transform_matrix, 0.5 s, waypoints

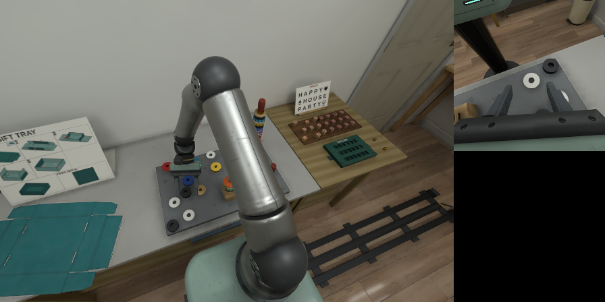R 372 160 122, -66 21 -72, 30 95 0, 59. Base. Head -19 52. Camera 3 125 818, 58 -20 -79, -33 -94 0
matrix: -0.685 0.297 -0.665 0.372 0.214 0.955 0.206 0.160 0.696 -0.001 -0.718 0.122; gripper: 0.059
base: 0.000 0.000 0.000
head: -0.336 0.909

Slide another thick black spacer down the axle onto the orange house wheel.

matrix: -0.704 0.193 -0.684 0.308 0.138 0.981 0.135 0.247 0.697 0.001 -0.717 0.074
head: -0.339 0.908
